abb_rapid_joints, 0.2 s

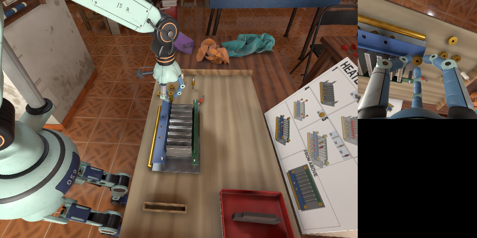R joints -31 20 99 -7 52 -40, 410 247 101, 1 0 -100, 26 97 0, 26, tips 0 -21 146, 18 11 147, -18 10 146. Torso joints 217. Base. Camera 488 -250 566, -6 63 -77, 100 5 -3
MoveAbsJ [-30.7,20.0,99.5,-6.9,51.8,-40.5], vmax, fine, tool0;
g_MoveTo 26.1;
Set_thumb [0.0,-21.0,146.3];
Set_index [18.5,11.0,146.8];
Set_middle [-18.0,10.2,146.1];
Set_torso [217.5];
Set_base [0.0,0.0,0.0];

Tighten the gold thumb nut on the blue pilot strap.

MoveAbsJ [-30.6,20.0,99.5,-6.6,51.7,-68.4], vmax, fine, tool0;
g_MoveTo 26.2;
Set_thumb [0.0,-20.4,146.1];
Set_index [18.3,11.0,146.8];
Set_middle [-17.3,9.6,146.1];
Set_base [0.0,0.1,0.0];
